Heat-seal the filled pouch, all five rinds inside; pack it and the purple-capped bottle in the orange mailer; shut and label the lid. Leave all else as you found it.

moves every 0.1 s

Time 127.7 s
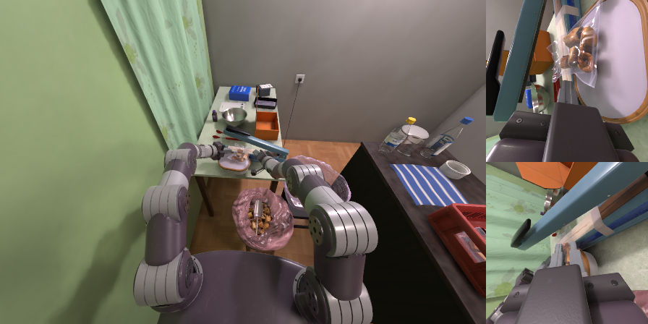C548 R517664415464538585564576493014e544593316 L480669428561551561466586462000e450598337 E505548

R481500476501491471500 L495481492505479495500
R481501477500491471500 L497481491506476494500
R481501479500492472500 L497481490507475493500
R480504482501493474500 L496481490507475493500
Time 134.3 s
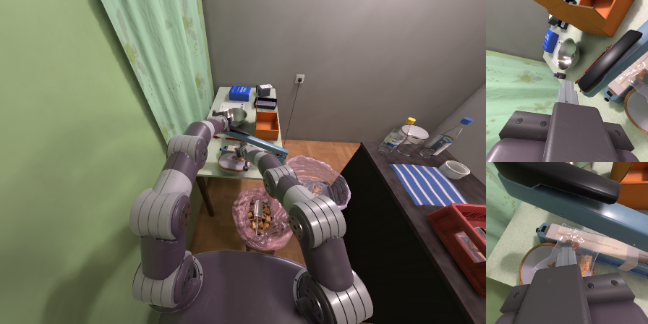C548 R495668427475560576596503529000e529603323 L478626442510547588517586452000e465575326 E505548

R501503522499504502500 L500499499
R499504520499505502500
R499504518500506501500e494522514
R500502511
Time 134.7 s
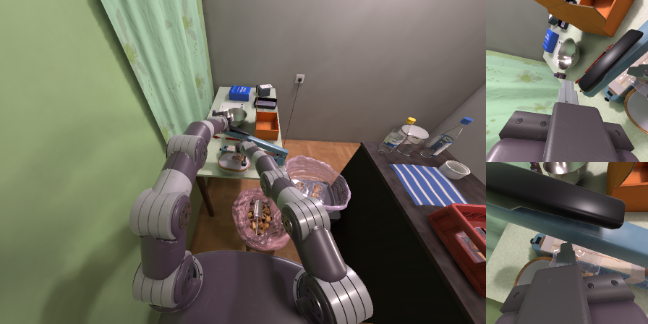C548 R495669436479561576597505523000e528613329 L478626442510547588517586452000e464575326 E505548

R501500503501502501500
R501499499
hold
R500500499500500499500
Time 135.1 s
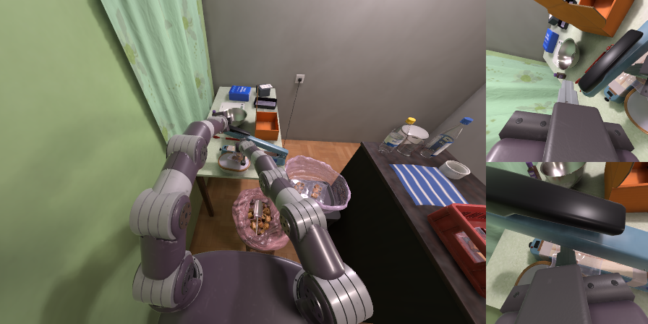C548 R495670438480561577598506521000e527614330 L478626442510547588517586452000e464575326 E505548

R500503502501503497500
R501505504502507495500e492528500 Le500502502
R501507503e493523500 Le500502502
R501507500501503498500e497513501
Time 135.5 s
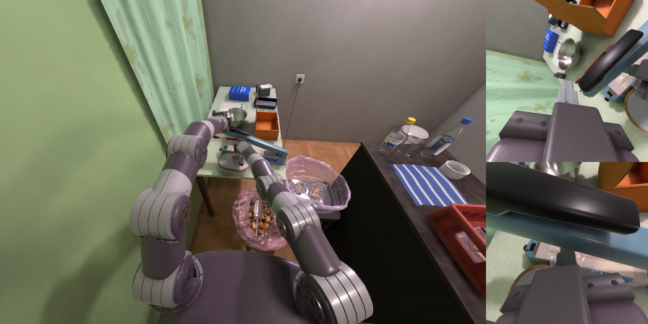C548 R495672439488560579599501515000e525622330 L478626442510547588517586452000e465575326 E505548

R501505497e499503500
R501501495
R501499493
R501499493e501492499
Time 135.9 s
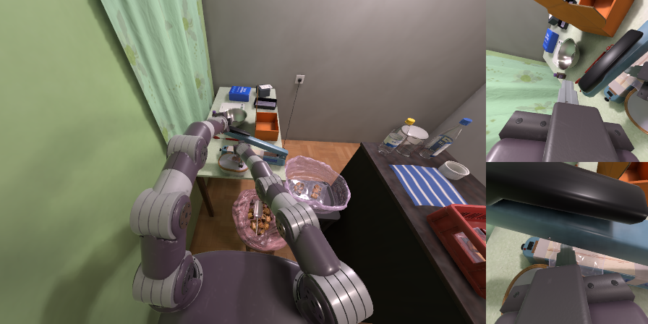C548 R495674438489560579599500514000e525622329 L478627442510547588517586452000e464575327 E505548

hold
hold
R500499498
hold
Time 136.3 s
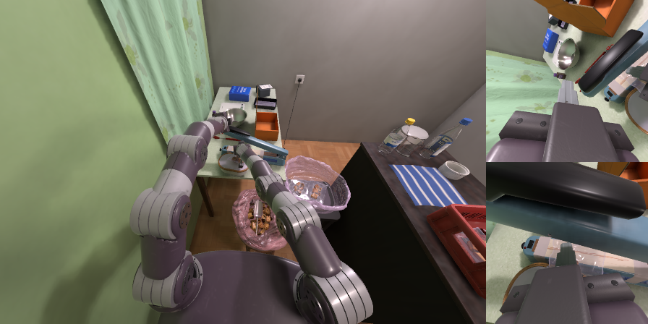C548 R495674438489560579599500514000e525620329 L478627442510547588517586452000e464575326 E505548

hold
hold
hold
Re501505500
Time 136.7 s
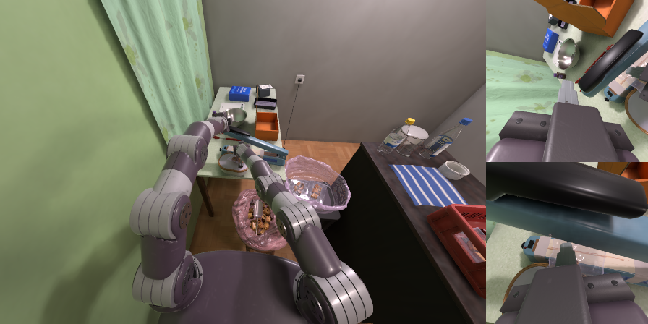C548 R495674438489560579599500514000e525620329 L478627442510547588517586452000e465575326 E505548

Re502509499
R501496498500498501500e503502499 L503500498e500503501
R500488496499494504500 L509504498500501500500
R500482490499491505500 L515508497500502499500
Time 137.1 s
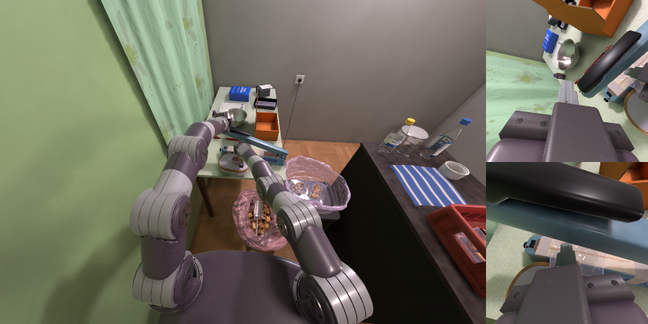C548 R495673437485561578598502518000e526619329 L479628442511547588517586452000e465576326 E505548

R501482475500490502500 L518509497500502499500
R501488462501491499500e507451484 L519508497500502499500e507512502
R499494455501494499500e505467475 L518508497500502499500e504509501
R497499453501496500500e502474474 L516509497500502499500e506507503
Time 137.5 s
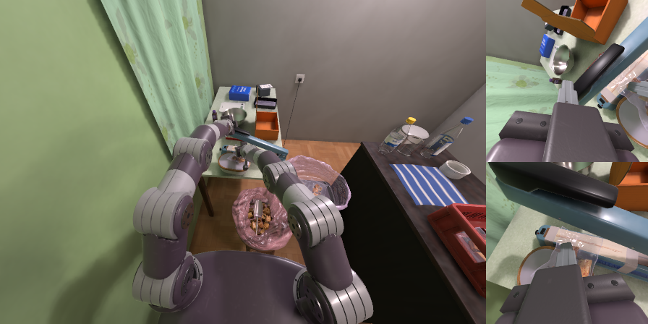C548 R495667425475559576596503529000e529598323 L486631442514547587517585451000e467578327 E505548

R495500452501498501500 L511511498
R495503452501499501500 L505516499
R496507461500501501500 L498519499
R499510472500503501500 L493522500500499500500
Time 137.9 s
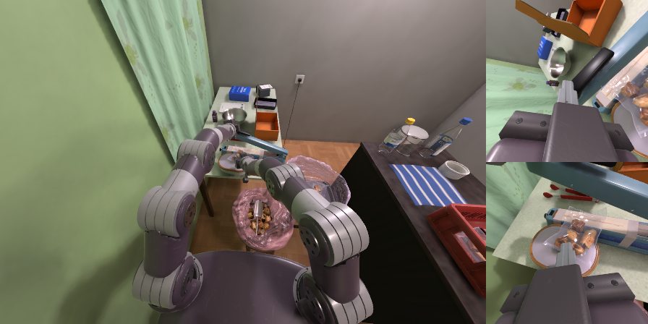C548 R494668407472557577595504531000e529590314 L489636442516546587517586452000e469582329 E505548

R500516486499505501500e497498496 L489531501499498500500e497522506
R500519498499506501500 L488535501
R500514505499504501500 L489535501498498500500
R501507507 L491532500
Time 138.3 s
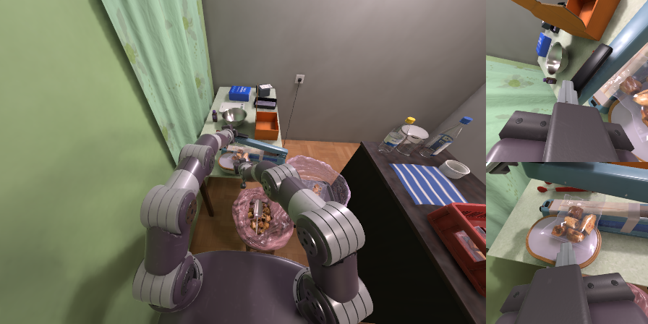C548 R494674405477558578597506524000e527591315 L485645443514545588518586453000e467588332 E505548

L492530500
L493528499497499500500
L494524499
L495521499
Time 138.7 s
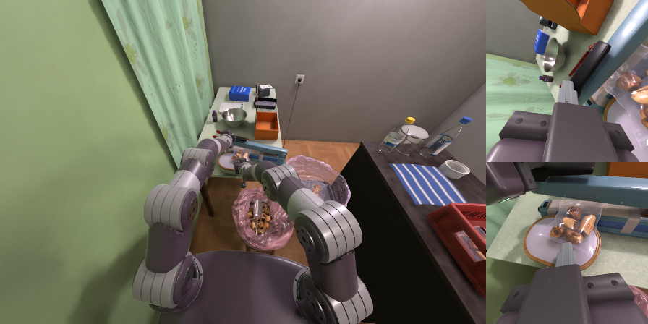C548 R494675406477558578597506524000e527593316 L483653444513545588518587453000e466593333 E505548

L496520499497499500500
L496519499
hold
R500500501 L497513498497499500500
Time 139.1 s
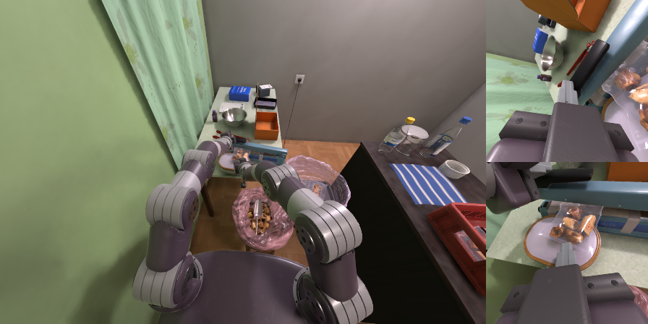C548 R494675406477558578597506524000e527593316 L482656444513545588518587453000e466595334 E505548

hold
hold
R499500502500501499500 L497513498
R499500504500502499500 L497515499
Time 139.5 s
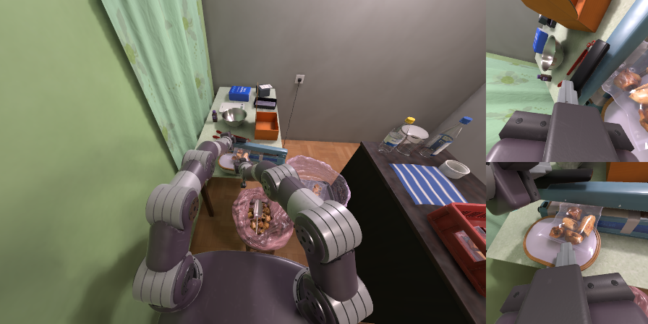C548 R494675406477558578597506524000e526593316 L482656444513544589519587454000e466595334 E505548

R499500504501503498500 L497517499
R499500504501503498500 L497517499497499500500
R499500504501503498500 L497517498
R500500505500503498500 L497517498
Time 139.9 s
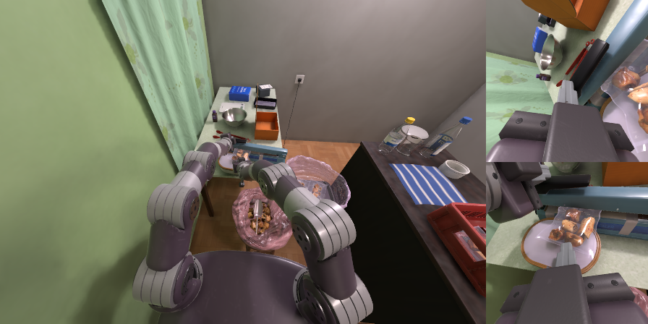C548 R494675408482557580598503520000e524593318 L482658444513544589519587454000e466597334 E505548

R500500505501503498500 L497516498
R500500504501503498500
hold
hold
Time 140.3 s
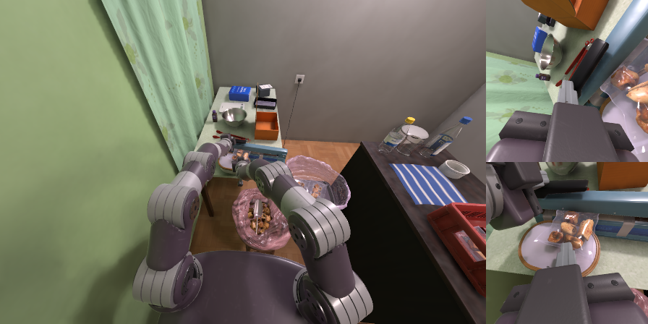C548 R494675410486557581599500516000e522593319 L481659444513544589519587454000e466598335 E505548

hold
R500499502
R500499504
R500499504
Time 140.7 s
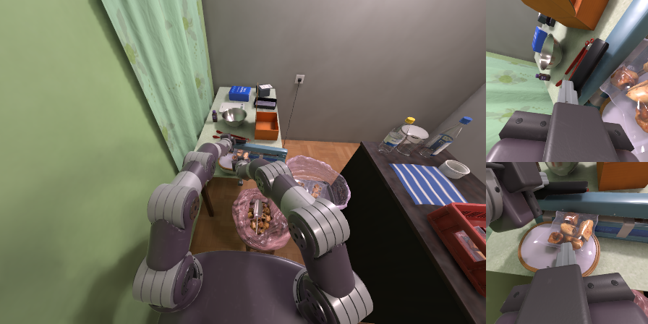C548 R494674410487557581599500516000e522593319 L481659444513544589519587454000e466598335 E505548

R500499504
hold
R500500501
hold
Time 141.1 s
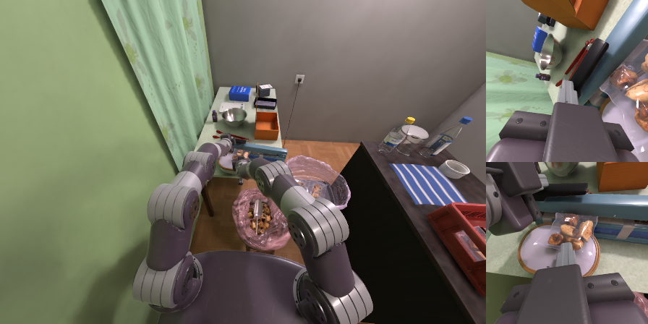C548 R494674411487557581599500516000e523593319 L481659444513544589519587454000e466598335 E505548

hold
L497515498
L497518498
L497519498
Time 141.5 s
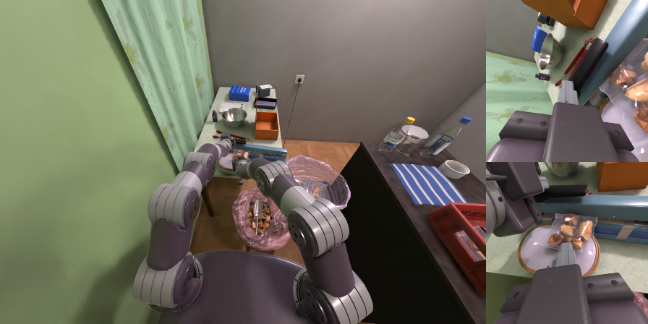C548 R494674411487557581599500516000e523593320 L481660444513544589519587454000e466598335 E505548

L497519498
L497520498
L497521498496499501500
L497523498
